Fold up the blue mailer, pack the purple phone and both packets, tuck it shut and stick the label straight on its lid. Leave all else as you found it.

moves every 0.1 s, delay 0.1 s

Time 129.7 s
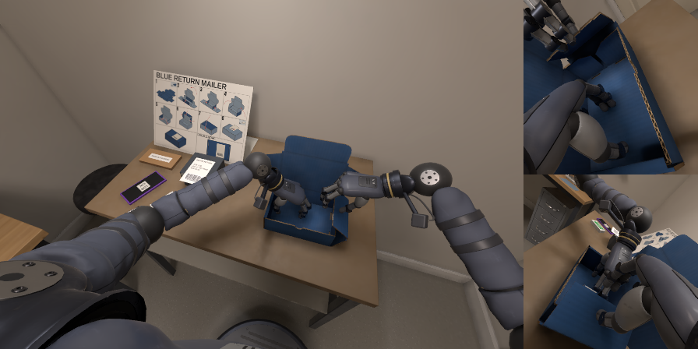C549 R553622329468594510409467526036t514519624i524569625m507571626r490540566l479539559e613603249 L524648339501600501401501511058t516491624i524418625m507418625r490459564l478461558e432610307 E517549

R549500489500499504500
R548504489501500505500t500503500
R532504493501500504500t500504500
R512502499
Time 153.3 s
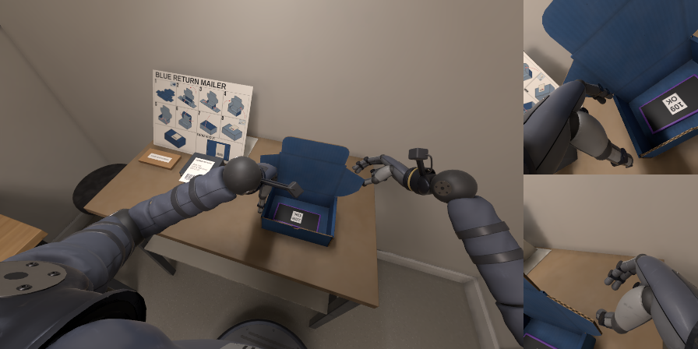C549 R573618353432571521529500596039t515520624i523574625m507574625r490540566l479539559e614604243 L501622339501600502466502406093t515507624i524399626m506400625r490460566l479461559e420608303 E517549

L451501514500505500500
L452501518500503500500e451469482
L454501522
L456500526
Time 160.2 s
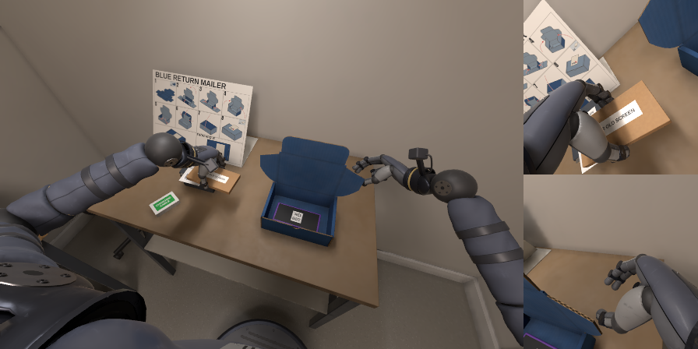C549 R573618353432571521529500596039t515520624i523574625m507574625r490540566l479539559e614604243 L465622354501600502460502408070t515496624i524411626m506411625r490458556l478458551e386588291 E517549

L546500475500500500500
L548499480500498500500
L550499484500496500500
L551499486500494500500
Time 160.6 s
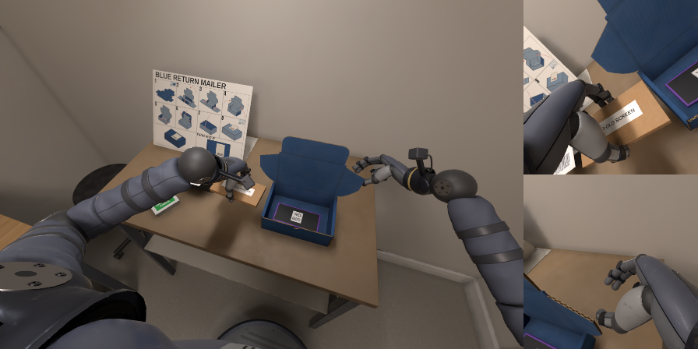C549 R573618353433571521529500596039t515520624i523574625m507574625r490540566l479539559e614604243 L486622344501600502461502408070t515496624i524411626m506411625r490458556l478458551e402601298 E517549

L551499487500494500500
L551500488500495500500e557512515
L551501490500497500500e555507512
L551503492500498500500e553505507
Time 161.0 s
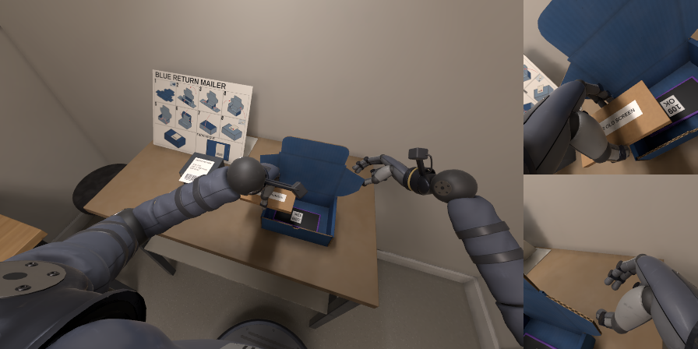C549 R573618353432571521529500596039t515520624i523574625m507574625r490540566l479539559e614604243 L508622338501600502469502405070t515496624i524411626m506411625r490458556l478458551e428610305 E517549

L544514494e541505500
L532529496e523508493
L518540498e507511488
L506544499e495511486
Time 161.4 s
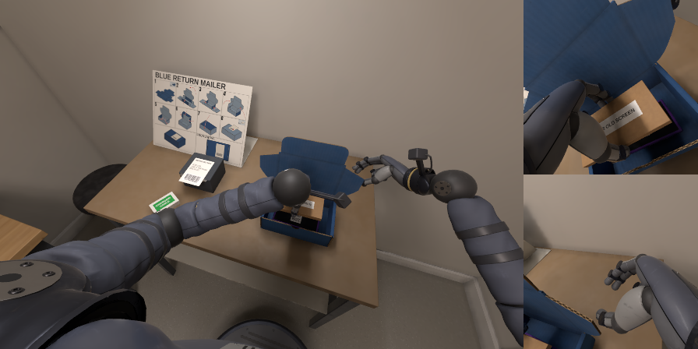C549 R573618353432571521529500596039t515520624i523574625m507574625r490540566l479539559e613604243 L527629335500600502471502404070t515496624i524411626m506411625r490458556l478458551e445613306 E517549

L500538500
L498527500
L499515500
hold
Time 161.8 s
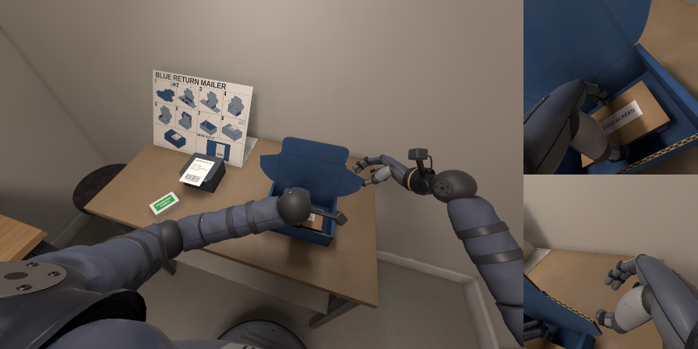C549 R573618353432571521529500596039t515520624i523574625m507574625r490540566l479539559e614604243 L530645335500600502471502404070t515496624i524411626m506411625r490458556l478458551e444617301 E517549

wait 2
Lt500481499i499509500m500509499
Lt500494500i500503500m500503500
Lt500501500i500499500m500499500
Lt500502500i500498500m500498500
Lt500502500i500497500m500497500
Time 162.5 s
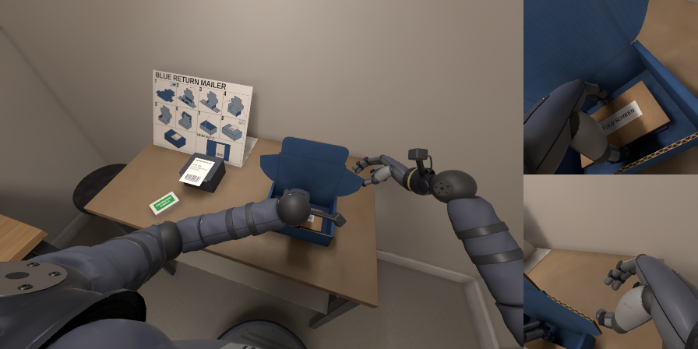C549 R573618353432571521529500596039t515520624i523574625m507574625r490540566l479539559e614604243 L530646335501600502471502404072t515498624i524410625m506410625r490458556l478458551e443617300 E517549

Lt500503500i500496500m500496500
Lt500504500i500494500m500494500r500500503l500502504
Li500496500m500496500r500501504l500501503
Lr500502507l501502506
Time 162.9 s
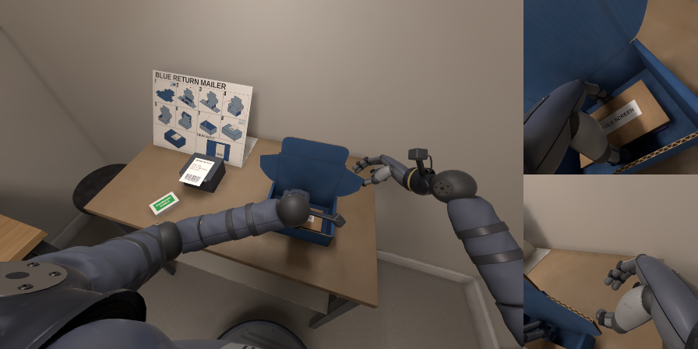C549 R573618353432571521529500596039t515520624i523574625m507574625r490540566l479539559e614604243 L529646335501600502471502404081t515502624i524405626m506406625r490458557l478459552e443617300 E517549

Lr500500504l500500503
Lr500500504l500500503
Lr500500502l500500502
Lr500500502
